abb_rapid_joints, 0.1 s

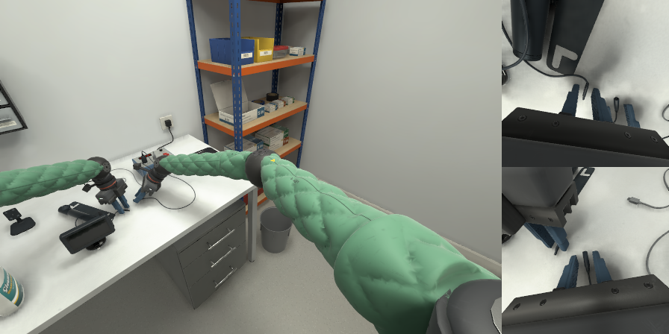R joints 77 11 -99 47 130 -45 113, 1027 102 768, 11 70 -71, 99 -16 0, 28. L joints 88 22 -116 58 114 -67 -95, 983 160 764, -10 -15 -98, 83 -56 0, 24. Torso joints 654. Base. Camera 149 -37 1432, 74 -36 -56, -44 -90 1
T_ROB_R: MoveAbsJ [76.9,10.8,-98.8,47.4,130.3,-45.1,113.5], vmax, fine, tool0;
T_ROB_R: g_MoveTo 27.6;
T_ROB_L: MoveAbsJ [88.1,21.9,-115.6,57.5,113.7,-66.7,-94.8], vmax, fine, tool0;
T_ROB_L: g_MoveTo 23.7;
Set_torso [654.0];
Set_base [0.0,0.0,0.0];

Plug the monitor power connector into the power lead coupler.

T_ROB_R: MoveAbsJ [76.6,10.6,-98.7,47.1,130.2,-44.9,113.2], vmax, fine, tool0;
T_ROB_L: MoveAbsJ [88.0,21.8,-115.6,57.4,113.7,-66.7,-94.8], vmax, fine, tool0;
Set_base [-0.1,0.0,0.0];
